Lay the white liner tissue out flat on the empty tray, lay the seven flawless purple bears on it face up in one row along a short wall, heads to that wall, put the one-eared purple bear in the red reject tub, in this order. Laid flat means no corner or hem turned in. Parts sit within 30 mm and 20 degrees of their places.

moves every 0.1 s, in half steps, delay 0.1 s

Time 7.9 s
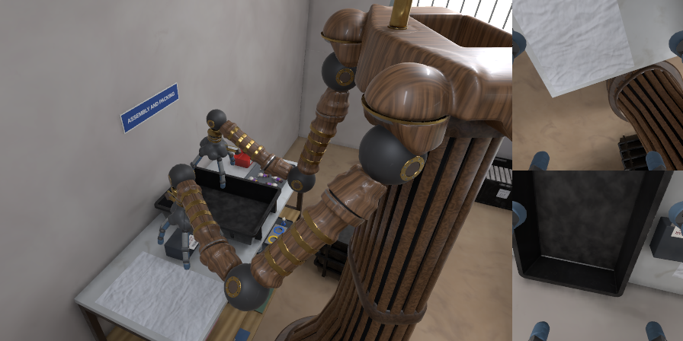C535 R449730577484597516416495446195t500390679i609500679m500609679r391500679e546703523 L444731468500600500499500600195t500610679i610500679m500390679r390500679e497676380

R475488466494494502500e483494514
R478490469496494501500e484496513
R479490468496494501500e486496514
R482490468496494501500e487496516
R485492469496494501500e490496516
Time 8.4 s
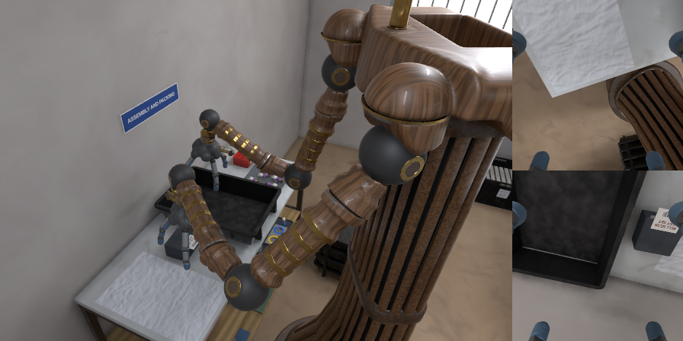C535 R442727568483598511419492441195t500390679i609500679m500609679r391500679e543702527 L444731468500600500499500600195t500610679i610500679m500390679r390500679e497676380

R487494472497494500500e490496516
R490494472497494500500e489496519
R493496472499494498500e491496520
R494498474497494497500e491494520
R497500474497494497500e492494522
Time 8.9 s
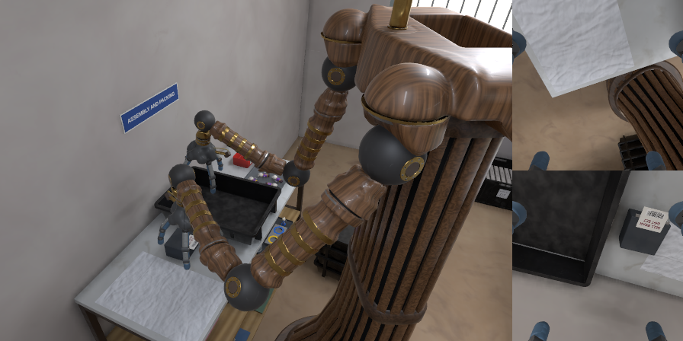C535 R439727561483598508423492437195t500390679i609500679m500609679r391500679e542702531 L444731468500600500499500600195t500610679i610500679m500390679r390500679e497676380

R500502474497494497500e495496522
R504504476499494496500e495496522
R505502481498492494500e494494525
R503502485496488495500e493492529
R501500489497484497500e494492533
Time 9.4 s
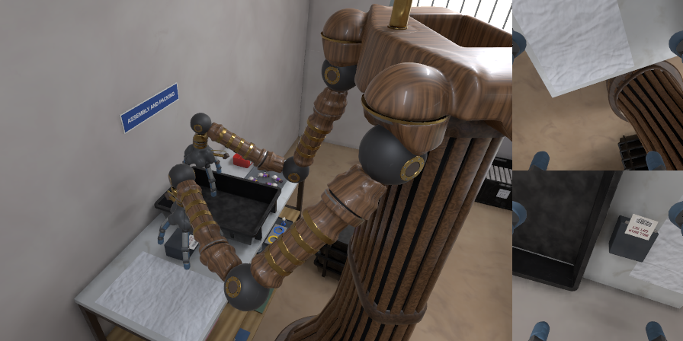C535 R438728555487599505427494432195t500390679i609500679m500609679r391500679e542701536 L444731468500600500499500600195t500610679i610500679m500390679r390500679e497676380

R502496496497478497500e492490538
R501492504497474497500e490488544
R500490510497470497500e489484550
R503488516497464497500e490482554
R505486522497462497500e492480560
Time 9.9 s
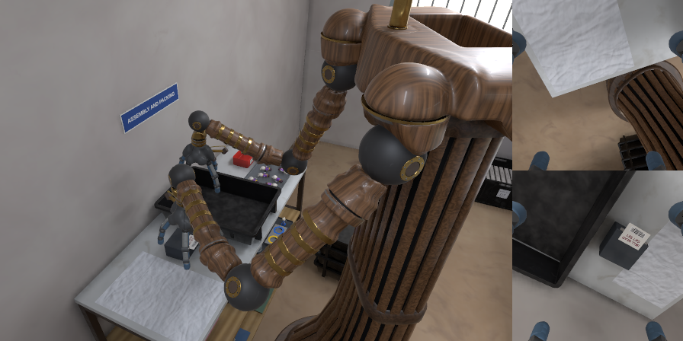C535 R438727556490599501445495417195t500390679i609500679m500609679r391500679e541698546 L444731468500600500499500600195t500610679i610500679m500390679r390500679e497676380

R505482529496460498500e493476565
R506476533496460498500e497472569
R509472537496464501500e499470572
R511468540497466503500e505468573
R514462540498468504500e509464575
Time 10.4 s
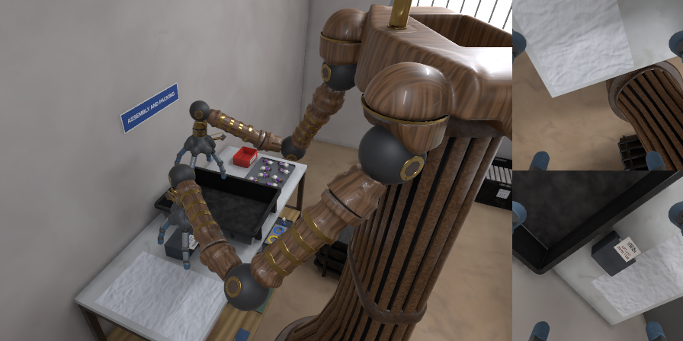C535 R439721565492600495479493403195t500390679i609500679m500609679r391500679e541692563 L444731468500600500499500600195t500610679i610500679m500390679r390500679e497676380

R517458537498474504500e513460577
R520456535498478504500e515458576
R521452532497482505500e517458571
R524454527495486504500e518456567
R526456523497490503500e522454565
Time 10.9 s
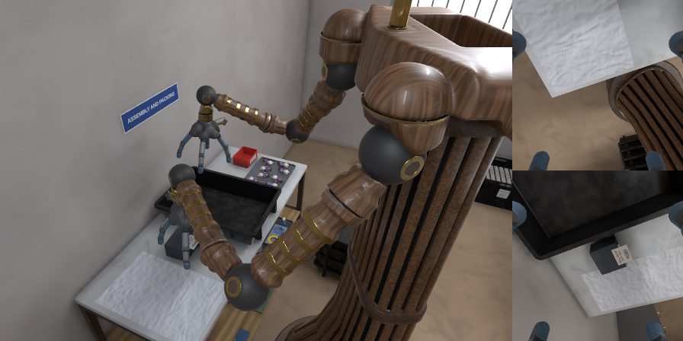C535 R444710575489599491501491400195t500390679i609500679m500609679r391500679e547683582 L444731468500600500499500600195t500610679i610500679m500390679r390500679e497676380

R529456517497490503500e525454560
R533460515497492503500e527454555
R537464514497492500500e528454554
R542466510496494498500e530454550
R542468507496494498500e532454546
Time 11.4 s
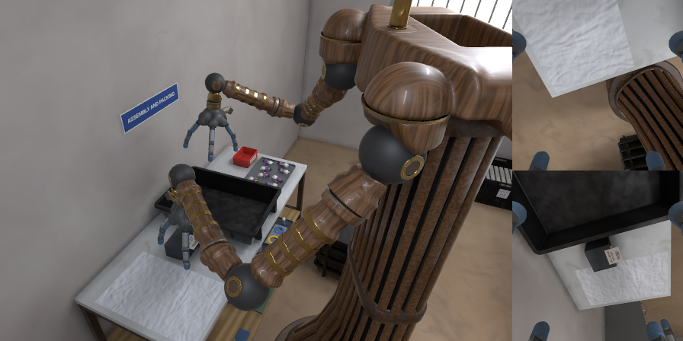C535 R452700580488599489510490401195t500390679i609500679m500609679r391500679e556671598 L444731468500600500499500600195t500610679i610500679m500390679r390500679e497676379

R543472506496494498500e532454543
R547476504496496495500e530454540
R547478504496498495500e529454536
R545480505498498494500e528454534
R544482503498498494500e524456530
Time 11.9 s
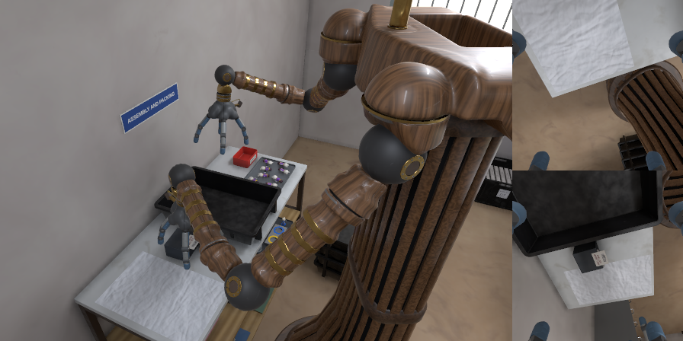C535 R464694582492599486513487402195t500390679i609500679m500609679r391500679e566659609 L444731468500600500499500600195t500610679i610500679m500390679r390500679e497676379

R539482504498498494500e521456526
R535482505498500494500e517456525
R532482505499502493500e514458524
R528482506501502494500e510460522
R523480507502502496500e506460521
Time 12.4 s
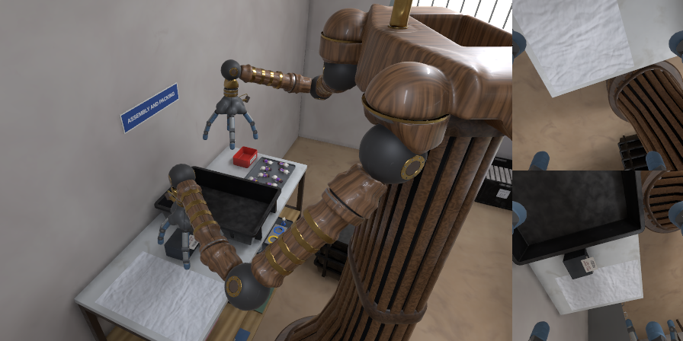C535 R474689584497599485512485402195t500390679i609500679m500609679r391500679e574647617 L444731468500600500499500600195t500610679i610500679m500390679r390500679e497676379

R519482508503502495500e502462519
R516482507503504495500e498464517
R510480510505504496500e498464517
R508480509506504498500e497466515
R505480509506504498500e493468513
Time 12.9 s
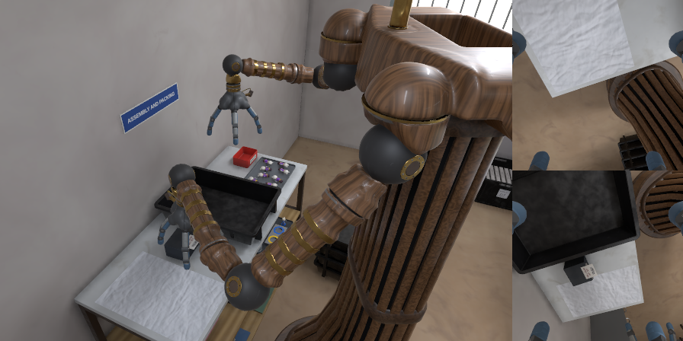C535 R477685587500599488509488401195t500390679i609500679m500609679r391500679e576637622 L444731468500600500499500600195t500610679i610500679m500390679r390500679e497676379

R502482509504504499500e490472510
R499482508506504501500e490472510
R498482510507504499500e488474510
R496482508506504501500e486476508
R497482505506504501500e488478507
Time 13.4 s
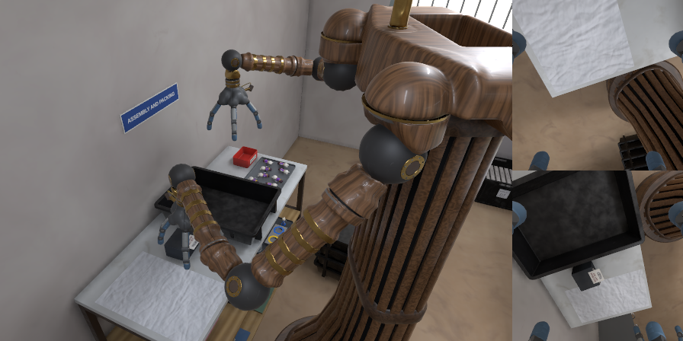C535 R477680590501600494505494400195t500390679i609500679m500609679r391500679e575629625 L444731468500600500499500600195t500610679i610500679m500390679r390500679e497676379

R498484504506504501500e487480506
R498484504e489482506
R498486504503502500500e488486504
R498488504504502502500e490488503
R498490501504502502500e490488503
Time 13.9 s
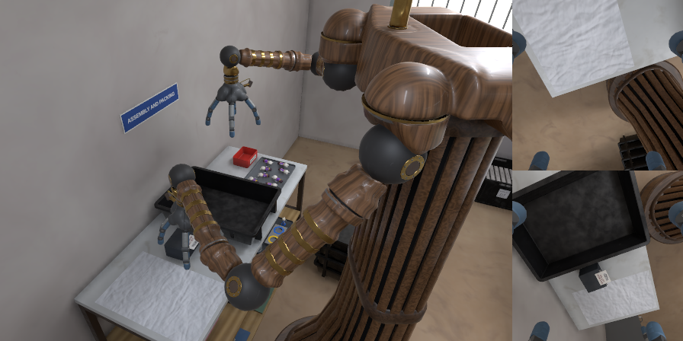C535 R475677592500600498502498400195t500390679i609500679m500609679r391500679e573624626 L444731468500600500499500600195t500610679i610500679m500390679r390500679e497676379

R500492500
R500494500503500500500
R502496499
R503496497
hold
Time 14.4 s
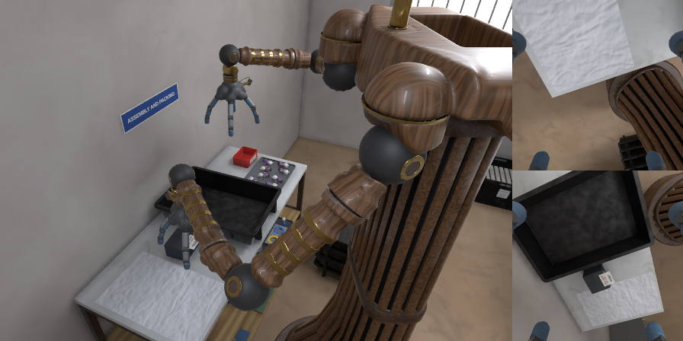C535 R475675593500600500501500400195t500390679i609500679m500609679r391500679e572622627 L444731468500600500499500600195t500610679i610500679m500390679r390500679e497677379

hold
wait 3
R505496493
hold
hold
hold
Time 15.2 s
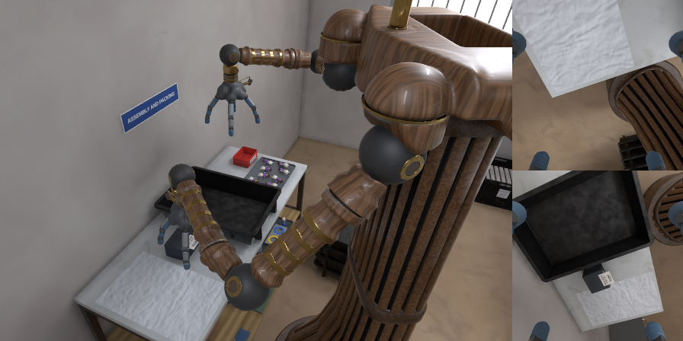C535 R475675593500600500501500400195t500390679i609500679m500609679r391500679e572621627 L444731468500600500499500600195t500610679i610500679m500390679r390500679e497677379

hold
R503502497
R503504497
R503508497e493508501 Le493504503
R503510497e493514501 Le491510502
R503512497e493518501 Le490512503
R502514496e493518501 L502496499e490510503
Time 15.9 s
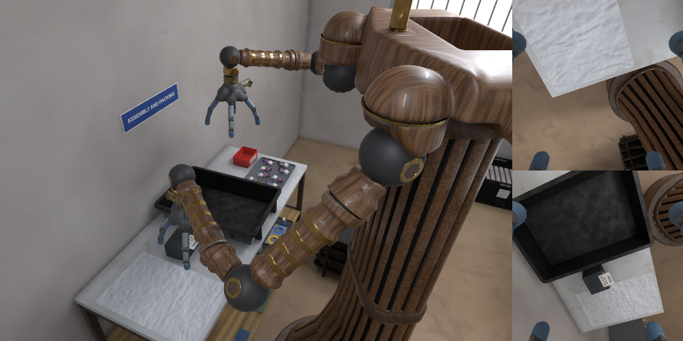C535 R475677593500600500501500400195t500390679i609500679m500609679r391500679e572623627 L444731468500600500499500600195t500610679i610500679m500390679r390500679e497678379

R502520496e494522499 Le490512503
R503522497e494524499 Le490514503
R503524497e494528499 Le488516504
R503526497e494530499 Le487518503
R503530497e494532499 Le485520504
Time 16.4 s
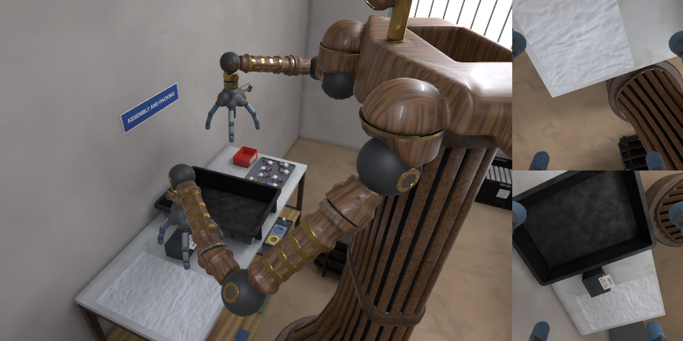C535 R475683593500600500501500400195t500390679i609500679m500609679r391500679e572629627 L444731468500600500499500600195t500610679i610500679m500390679r390500679e495682379

R503532497e494534499 Le485522504
R503534497e494536499 Le484522505
R503534497e494538499 L503498497e484522505
R503536497e494540499 Le484522505
R503538497e494540499 Le482522507
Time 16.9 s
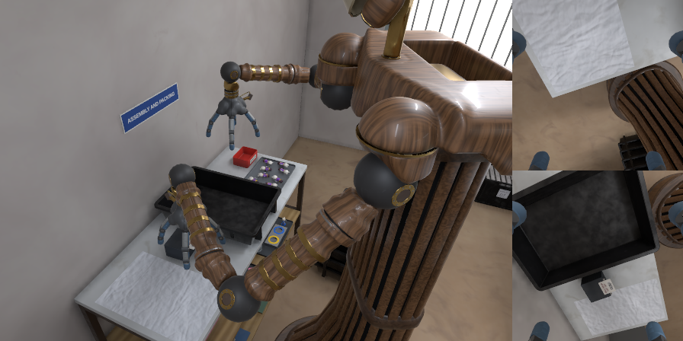C535 R475693593500600500501500400195t500390679i609500679m500609679r391500679e572639627 L444731468500600500499500600195t500610679i610500679m500390679r390500679e492689379

R503540497e494542499 Le482524507
R503542497e494544499 Le482524507
R503542497e494544499 Le481522505
R503542497e494544499 Le477516503
R503544497e494544499 Le473508499
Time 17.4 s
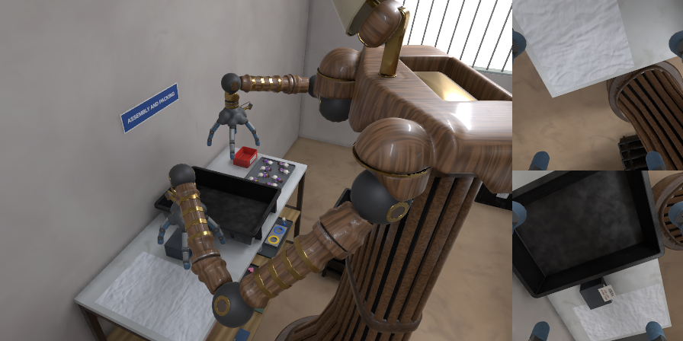C535 R475705593500600500501500400195t500390679i609500679m500609679r391500679e573651627 L444730468500600500499500600195t500610679i610500679m500390679r390500679e488696380

R503542497e494542499 Le469502494
R502538499e493542501 Le471502493
R502538499e493542501 Le472502494
R502538496e494542499 Le473502496
R503538497e494542499 Le475502497
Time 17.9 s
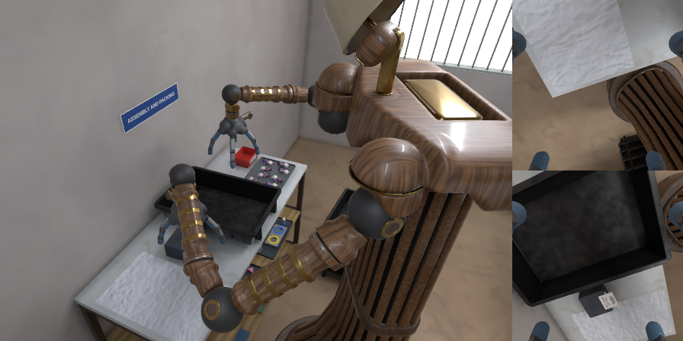C535 R475717593500600500501500400195t500390679i609500679m500609679r391500679e573662627 L444730468500600500499500600195t500610679i610500679m500390679r390500679e481698378

R503538497e494542499 Le476502496
R503538497e494540499 Le478502498
R503536497e493538501 Le478502498
R503538497e493540501 Le479504499
R502538499e493542501 Le479504499
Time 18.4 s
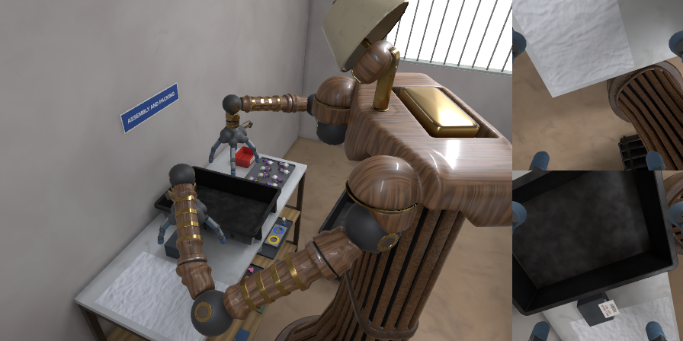C535 R475728593500600500501500400195t500390679i609500679m500609679r391500679e573673627 L444730468500600500499500600195t500610679i610500679m500390679r390500679e475699376

R502536499e493542501 Le480504501
R503534497e493540501 Le482504499
R502532496e493538501 Le483504501
R503530497e493536501 Le486504501
R503528497e494532499 Le488504502
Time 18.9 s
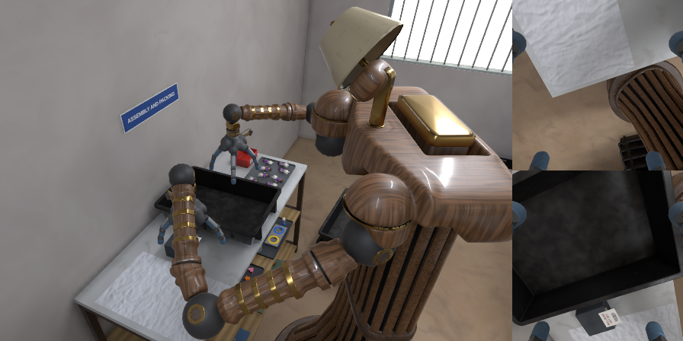C535 R475738593500600500501500400195t500390679i609500679m500609679r391500679e572684627 L444730468500600500499500600195t500610679i610500679m500390679r390500679e470700375

R503526497e494530499 Le488502502
R503524497e494526499 Le491502502
R503522497e494524499 Le491504502
R502518496e493520501 L500500497e494502502
R502516496e493518501 Le494504502
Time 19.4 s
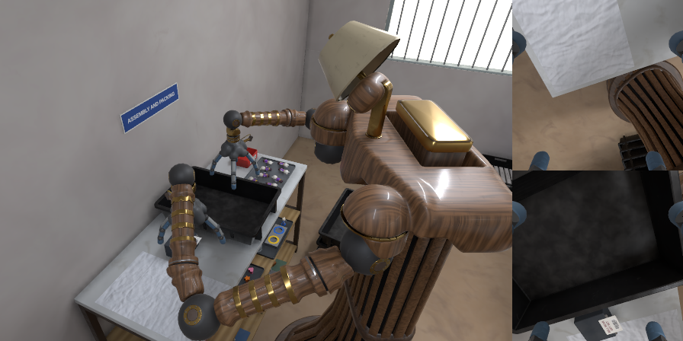C535 R475746593500600500501500400195t500390679i609500679m500609679r391500679e572692627 L444730468500600500499500600195t500610679i610500679m500390679r390500679e467701375

R502512499e494514499 L500500497
R503510497e494512499
R503506497e494508499
Re494506499
hold
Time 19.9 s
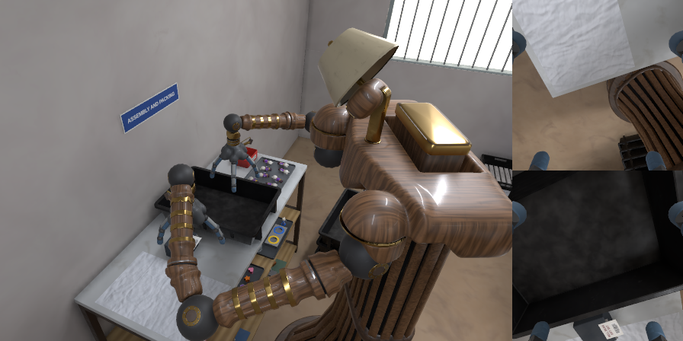C535 R475749593500600500501500400195t500390679i609500679m500609679r391500679e572695627 L443731468500600500499500600195t500610679i610500679m500390679r390500679e466702375

hold
B500499500
B498494500
B494487500
L504500502500502500500 B490479501
B487471501
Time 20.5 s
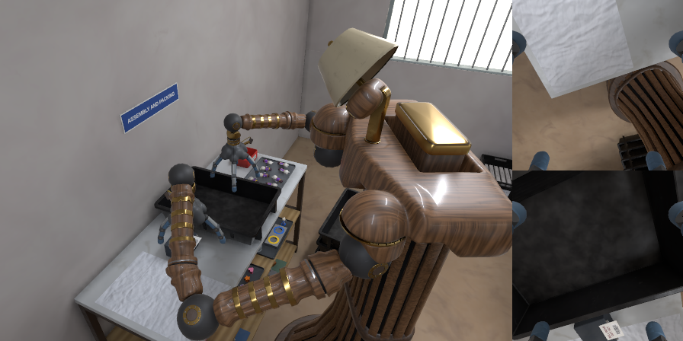C535 R476749594500600500501500400195t500390679i609500679m500609679r391500679e574695630 L444731470500600500499500600195t500610679i610500679m500390679r390500679e467702378

B485464501
B483459501
B480454501
B478450501
B478448501
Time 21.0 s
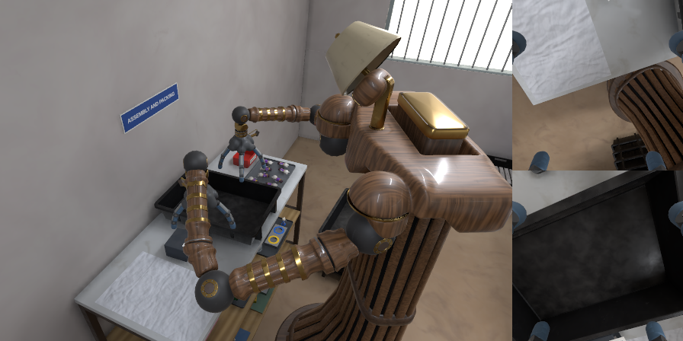C535 R484749615500600500502500400195t500390679i609500679m500609679r391500679e582695650 L453731490500600500500500600195t500610679i610500679m500390679r390500679e476702398

B477446501
B476444501
B476444501
B477447501
B478449501
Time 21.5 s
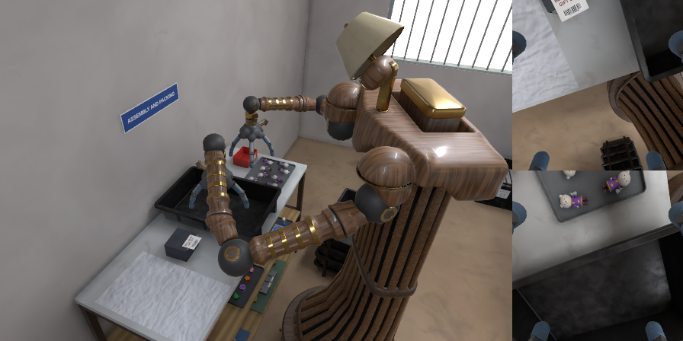C535 R496749645500600500502500400195t500390679i609500679m500609679r391500679e593695679 L465731520500600500499500600195t500610679i610500679m500390679r390500679e489702427

B480453501
B482457501
B484463501
B487469501
L502498496 B490476500
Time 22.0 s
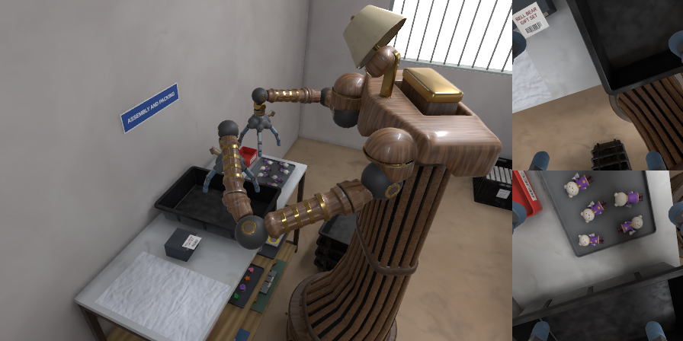C535 R506749669500600500502500400195t500390679i609500679m500609679r391500679e602695704 L475731544500600500499500600195t500610679i610500679m500390679r390500679e499702451

B493484500
B496492500
hold
hold
hold
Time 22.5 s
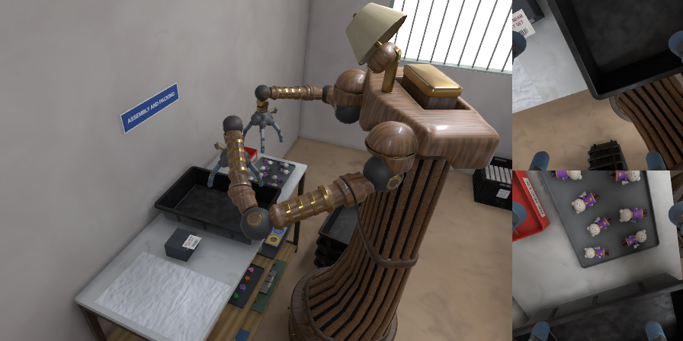C535 R509749677500600500502500400195t500390679i609500679m500609679r391500679e605695712 L479731552500600500499500600195t500610679i610500679m500390679r390500679e503702459

hold
hold
hold
hold
hold
